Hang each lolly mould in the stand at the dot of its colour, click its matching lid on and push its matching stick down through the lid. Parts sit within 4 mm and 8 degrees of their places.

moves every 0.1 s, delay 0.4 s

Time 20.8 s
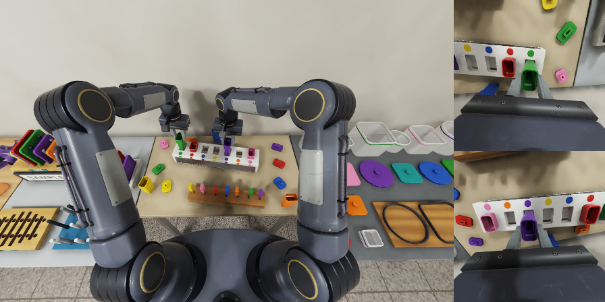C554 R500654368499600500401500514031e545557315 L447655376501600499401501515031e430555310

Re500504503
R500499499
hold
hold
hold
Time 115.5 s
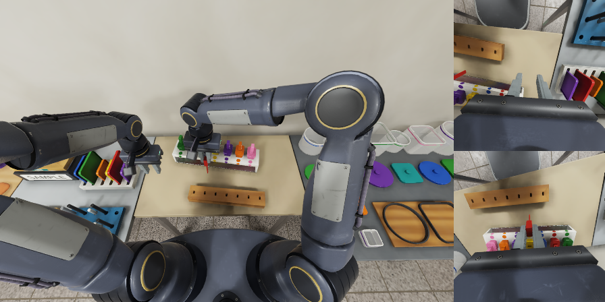C554 R479635337500600499401500511012e544545302 L433640327500600500400500499030e419534265

R478494546
R482500537501501501500
R488507525
R494510514
R499508504
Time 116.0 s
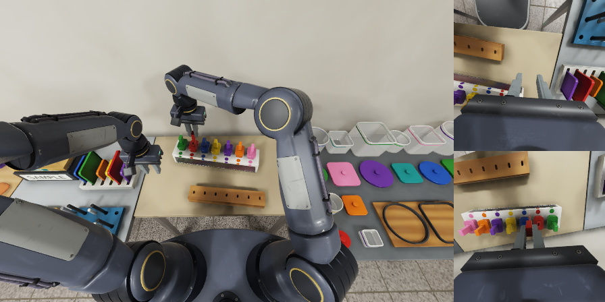C554 R465631364501600499401501513012e527559314 L433640326500600500400500499030e420534265

R501505500
R502502499
hold
hold
hold
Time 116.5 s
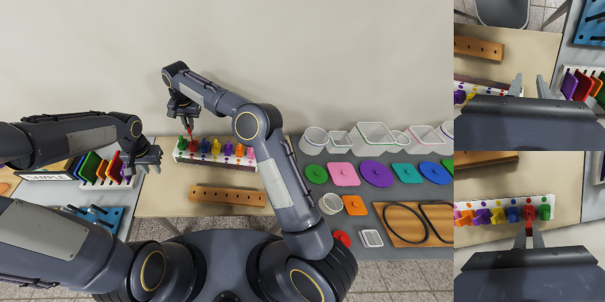C554 R461635374500600500401500513012e516572319 L433640326500600500400500499030e420534265

R501507498500501500500
R501515499500502500500
R501522499
R501526499e503510507
R501530499
R501531499
